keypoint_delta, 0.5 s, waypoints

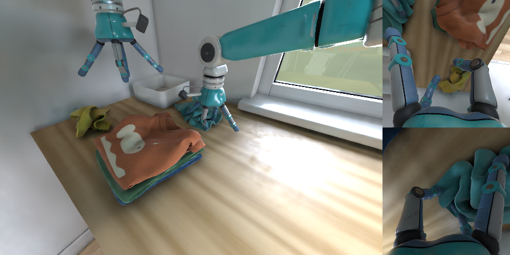R 62 255 392, 0 100 0, 54 0 84, 31, tips 0 -23 122, 94 0 111, 0 22 122, -92 0 112. L -174 95 378, 1 100 -4, 31 -4 -95, 39, tips 0 26 123, 93 0 112, 0 -26 123, -96 0 109. Base. Head 0 35. Camera 268, 0 57 82, 100 0 0

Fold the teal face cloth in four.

R501503500516501525483501473t500515493i494500504m500478489r504500503 L500500501501500495498501503t500500500i503500497m500500500r500500500 B500500500 E500501
